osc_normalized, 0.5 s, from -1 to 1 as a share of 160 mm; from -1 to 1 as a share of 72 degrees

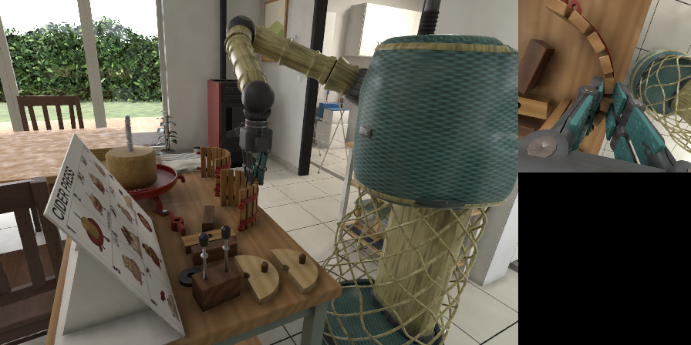R 564 12 921, 1 -1 -100, -99 -16 0, 15. Camera 784 795 1239, -27 -90 -35, -96 27 4

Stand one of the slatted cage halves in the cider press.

[0.066, -0.019, 0.213, 0.000, 0.003, 0.035, 1.00]
